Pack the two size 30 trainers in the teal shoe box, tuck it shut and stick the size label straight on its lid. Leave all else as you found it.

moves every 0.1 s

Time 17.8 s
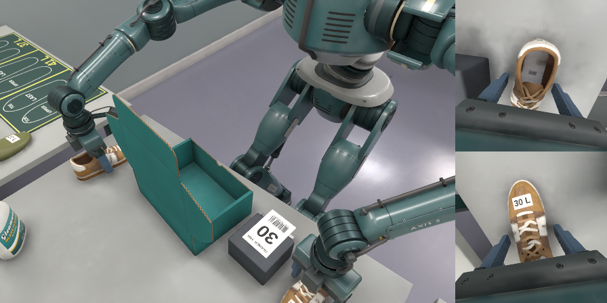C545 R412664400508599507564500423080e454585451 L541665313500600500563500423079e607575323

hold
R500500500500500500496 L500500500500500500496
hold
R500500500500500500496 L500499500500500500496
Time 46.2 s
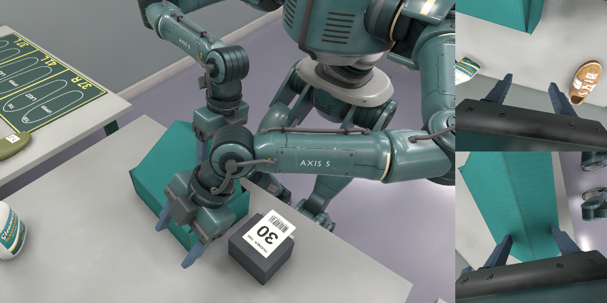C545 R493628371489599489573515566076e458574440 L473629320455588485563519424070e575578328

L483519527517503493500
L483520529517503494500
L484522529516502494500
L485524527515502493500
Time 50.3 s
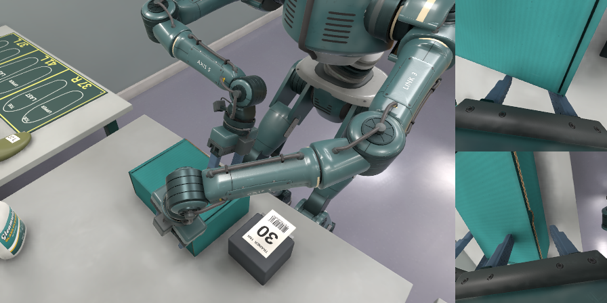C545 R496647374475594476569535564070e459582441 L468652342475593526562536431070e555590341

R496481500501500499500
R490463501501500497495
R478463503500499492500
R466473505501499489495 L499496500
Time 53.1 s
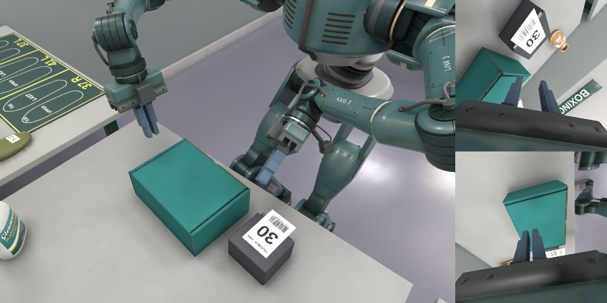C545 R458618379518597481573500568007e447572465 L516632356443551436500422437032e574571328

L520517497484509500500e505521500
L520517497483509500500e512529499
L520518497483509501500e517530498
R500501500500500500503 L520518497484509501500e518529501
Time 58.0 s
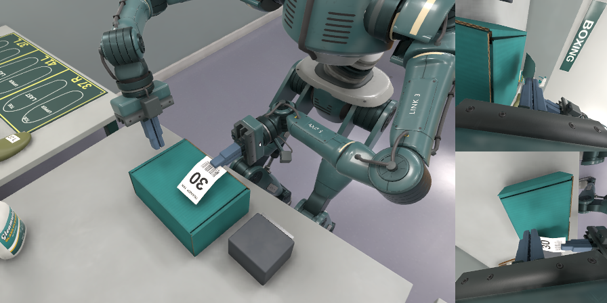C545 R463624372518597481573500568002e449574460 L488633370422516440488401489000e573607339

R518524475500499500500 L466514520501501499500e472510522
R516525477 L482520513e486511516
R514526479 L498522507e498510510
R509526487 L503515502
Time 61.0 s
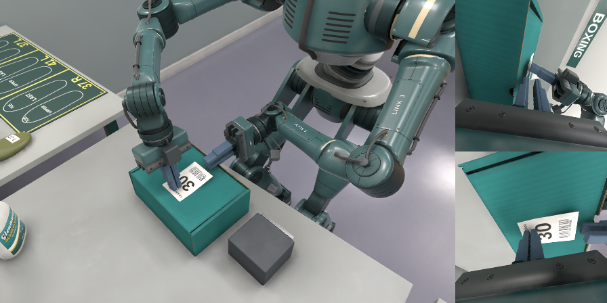C545 R470644362518596481572500569002e455584448 L487640379422517440488402488010e567614348

R502499502 L515497511e500503502
R506491505
R510489508 L501499501
R514497511
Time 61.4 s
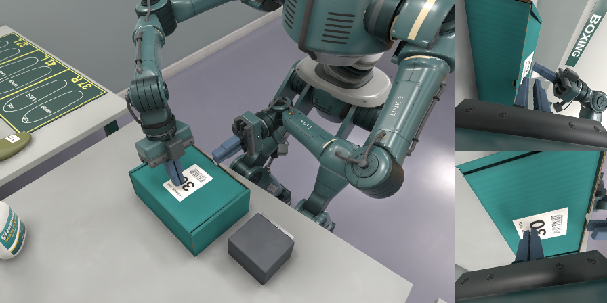C545 R473641364518597481572500569002e454583450 L491640382422517440487402488010e567615348

R513507509
R507512505
R502511502
hold
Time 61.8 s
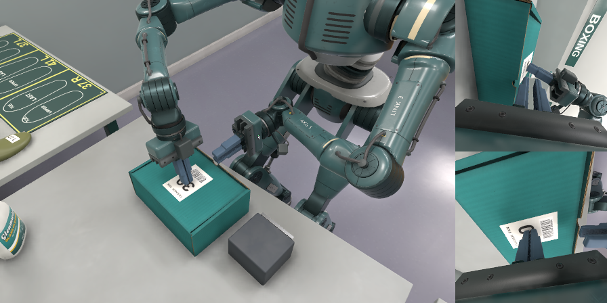C545 R476644367518596481573500569002e454585452 L491639382422517440488402488010e567615348

R500504500
hold
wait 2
R502500502
R506492505
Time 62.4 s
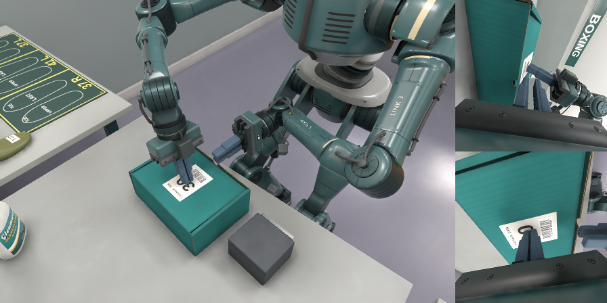C545 R477644368518597481572500569002e454585452 L491640382422517440487402488010e567615348

R511489509
R514495513 L500500500
R512506512
R507512506
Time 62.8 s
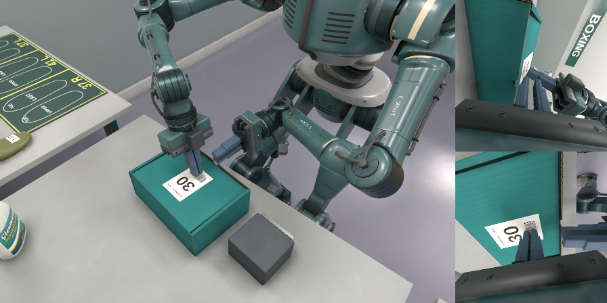C545 R482643372518597481572500569002e452585456 L491640382422517440488401488010e567615348

R502511502e500501501
R500506501
hold
hold
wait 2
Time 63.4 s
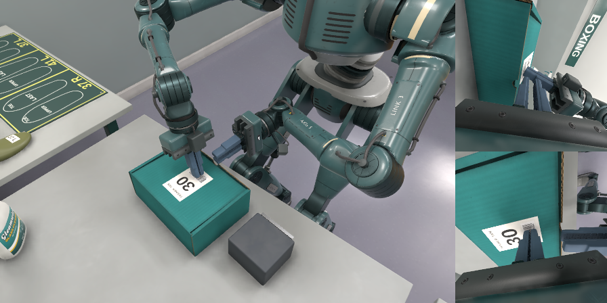C545 R482644372518596480572501569002e452585456 L491640382422517440488401488010e567615348

R490488503 L504479493
R480472508501500500540 L508458486500500500540
R476465514500500500540 L503452480500500500540e505474478
R474469521500500500540 L496454476500500500540e504471479
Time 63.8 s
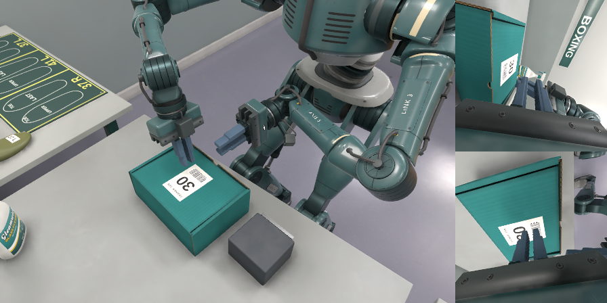C545 R475635376518597481573500569014e449580460 L492625376422517440487402488019e569608342

R472472524500500500540 L490456473500500500540e505471480
R473473525500500500540 L489461473500499501540e506474483
R474473525500500500540 L493476484500500501540
R473473525500500500540 L498492495500500500534
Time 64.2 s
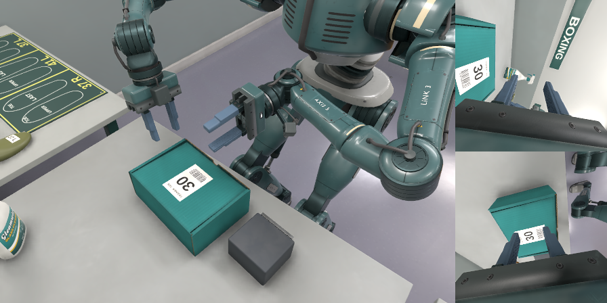C545 R463622387517597480573501569050e446575473 L489610366422517440488402488055e572597335

R473474525
R475475523
R485485514
R495496505
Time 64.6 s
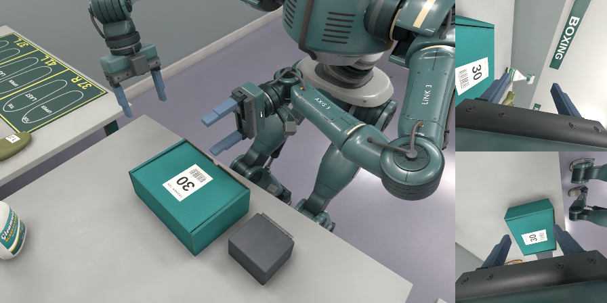C545 R453613396517597481573501569081e445571482 L489609366422517440488402488080e572597335

hold
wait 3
R500501499
hold
R500501499
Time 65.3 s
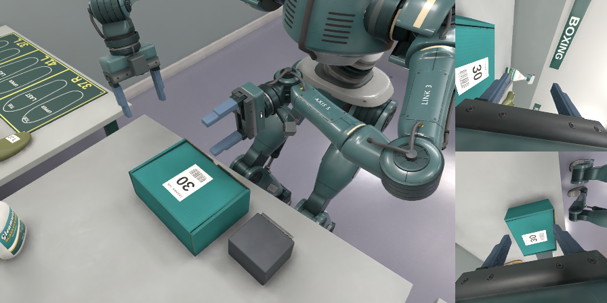C545 R453613396517597481573501569081e445571482 L489610366422517440488402488080e572597335

hold
hold
hold
hold
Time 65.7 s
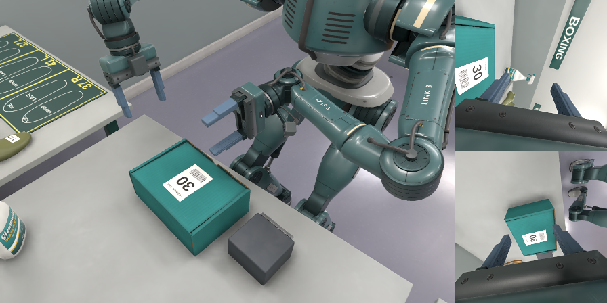C545 R453613396517597481573501569081e445571481 L489610366422517440488402488080e572597335

hold
hold
hold
hold
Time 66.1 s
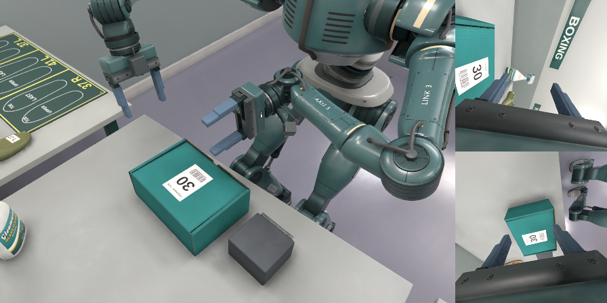C545 R453613396517597481573501569081e445571481 L489610366422517440488402488080e572597335

done
